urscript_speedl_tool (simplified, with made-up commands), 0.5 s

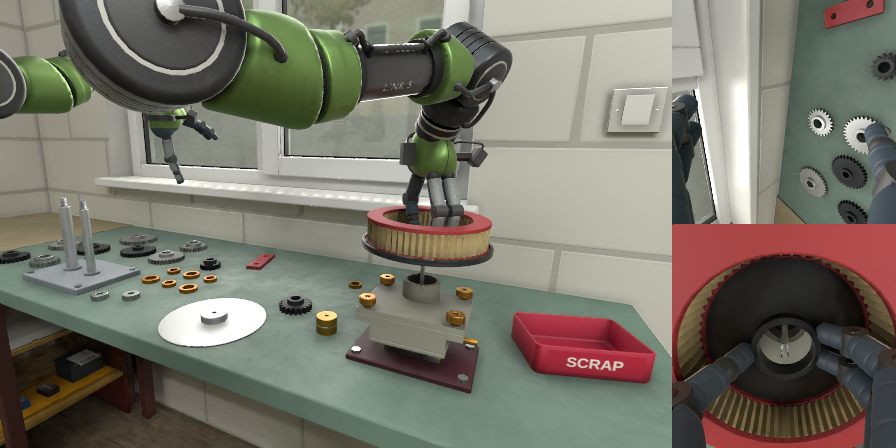R 137 125 535, 0 100 0, 26 0 -96, 46, tips 0 -31 145, 12 33 146, -12 32 146. L -347 27 915, 28 72 63, -32 69 -65, 126, tips 0 75 145, 12 -74 147, -12 -74 147. Base. Camera 315, 0 21 98, 100 -2 0

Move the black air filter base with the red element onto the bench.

right: speedl(in_tool([0.052, 0.091, -0.070, 0.00, 0.00, 0.00]), a=5)
right: rq_move(191)
right: set_thumb([0.000, 0.000, 0.000])
right: set_index([0.000, 0.000, 0.000])
right: set_middle([0.000, 0.000, 0.000])
left: speedl(in_tool([0.000, 0.000, -0.001, 0.00, 0.00, 0.00]), a=5)
left: rq_move(0)
left: set_thumb([0.000, 0.000, 0.000])
left: set_index([0.000, 0.000, 0.000])
left: set_middle([0.000, 0.000, 0.000])
set_base([0.000, 0.000, 0.000])
